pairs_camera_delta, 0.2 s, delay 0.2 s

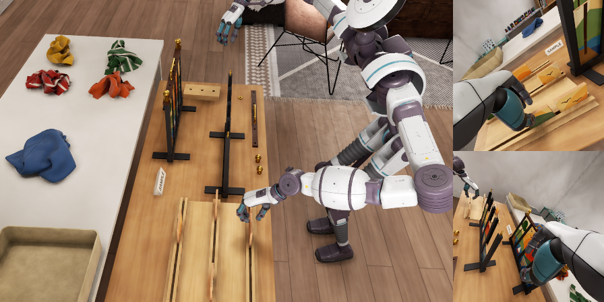R 10 -525 2084, -15 81 57, -64 36 -68, 41, tips 21 27 153, 30 88 155, 6 88 154. L 101 248 1679, -7 74 67, 100 8 2, 24, tips 21 -36 154, 30 -80 155, 6 -80 155. Base. Camera 1453, 4 -74 -67

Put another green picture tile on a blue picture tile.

R: position x=+0 y=+0 z=+0 grip=+1 thumb thumb_x=+0 thumb_y=+0 thumb_z=+0 index index_x=+0 index_y=+0 index_z=+0 middle middle_x=+0 middle_y=+0 middle_z=+1 | L: position x=-3 y=+19 z=+17 grip=-7 thumb thumb_x=+0 thumb_y=-3 thumb_z=+0 index index_x=+0 index_y=+2 index_z=+0 middle middle_x=+0 middle_y=+2 middle_z=+0 | base forward=+0 left=+0 turn_left=+0.0
